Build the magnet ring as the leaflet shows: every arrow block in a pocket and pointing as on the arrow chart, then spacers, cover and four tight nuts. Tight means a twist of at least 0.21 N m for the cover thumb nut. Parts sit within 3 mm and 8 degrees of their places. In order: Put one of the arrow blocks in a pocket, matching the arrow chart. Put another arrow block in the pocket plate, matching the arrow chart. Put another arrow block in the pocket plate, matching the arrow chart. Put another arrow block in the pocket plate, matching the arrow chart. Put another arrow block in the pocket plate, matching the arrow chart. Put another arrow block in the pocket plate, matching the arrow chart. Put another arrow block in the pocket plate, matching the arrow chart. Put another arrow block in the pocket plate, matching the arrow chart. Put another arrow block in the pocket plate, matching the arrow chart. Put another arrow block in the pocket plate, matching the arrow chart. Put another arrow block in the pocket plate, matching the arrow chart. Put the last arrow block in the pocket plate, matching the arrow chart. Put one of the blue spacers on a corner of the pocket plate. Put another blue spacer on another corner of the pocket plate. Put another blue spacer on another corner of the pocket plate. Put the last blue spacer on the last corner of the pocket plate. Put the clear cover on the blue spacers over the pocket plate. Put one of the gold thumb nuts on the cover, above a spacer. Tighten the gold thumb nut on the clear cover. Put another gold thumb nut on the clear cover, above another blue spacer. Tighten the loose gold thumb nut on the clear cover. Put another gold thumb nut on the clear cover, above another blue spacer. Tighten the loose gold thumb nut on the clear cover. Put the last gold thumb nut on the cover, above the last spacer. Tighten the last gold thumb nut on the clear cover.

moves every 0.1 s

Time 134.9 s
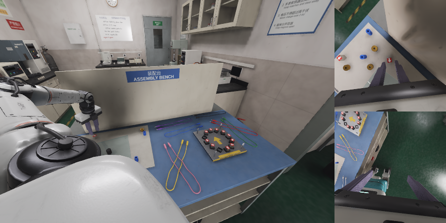C532 R577514234500600500559500419128e581482167 L377626388481598508537500593033e395529315 E554532

L494513501
L499508500500500501500
hold
hold
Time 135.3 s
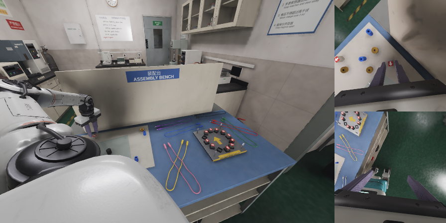C532 R577514234500600500559500419128e581482167 L375630389481598507536500593033e396530317 E554532

hold
L501507500
L501514500
L501515501
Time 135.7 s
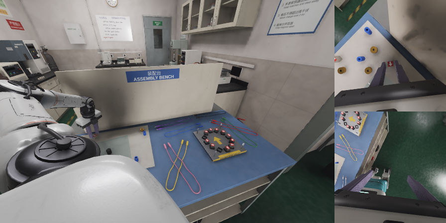C532 R577514234500600500559500419128e581482167 L375634389481598507536500593033e397531318 E554532

L500512500
L500507500
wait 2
L500500500500500500467
hold
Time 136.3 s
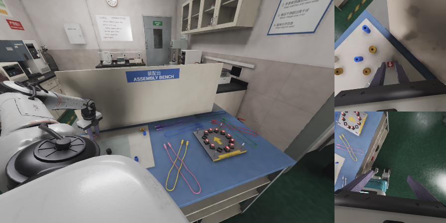C532 R577514234500600500559500419128e581482167 L375637389481598507536500593033e397533319 E554532

hold
hold
hold
hold
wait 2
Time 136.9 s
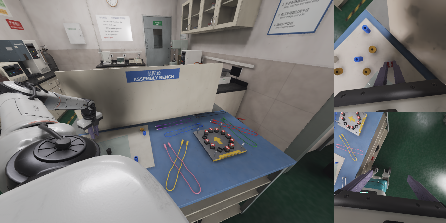C532 R577514234500600500559500419128e581482167 L375637389480598507536500593019e398533319 E554532

L500493500e497499495
L501483500e494497491
L507471500500502500500
L516464499500505500500
